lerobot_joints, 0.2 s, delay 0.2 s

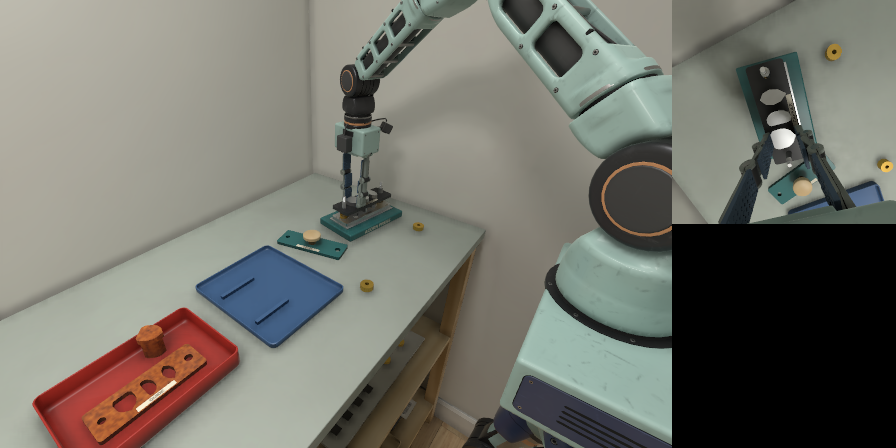R joints 27 50 6 80 -5 51 80, 569 -233 89, 0 1 -100, -98 18 0, 38. Torso joints 432. Base. Camera 98 471 514, 51 -68 -52, -80 -61 1
{"j1.pos": 27.3, "j2.pos": 49.5, "j3.pos": 5.8, "j4.pos": 80.0, "j5.pos": -5.1, "j6.pos": 50.7, "j7.pos": 80.4, "grip.pos": 27, "t1.pos": 431.7, "forward.pos": 0.0, "left.pos": 0.0, "turn_left.pos": 0.0}

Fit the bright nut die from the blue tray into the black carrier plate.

{"j1.pos": 27.3, "j2.pos": 49.5, "j3.pos": 5.8, "j4.pos": 80.3, "j5.pos": -5.1, "j6.pos": 50.5, "j7.pos": 80.4, "grip.pos": 37, "t1.pos": 431.7, "forward.pos": -0.1, "left.pos": -0.2, "turn_left.pos": 0.0}
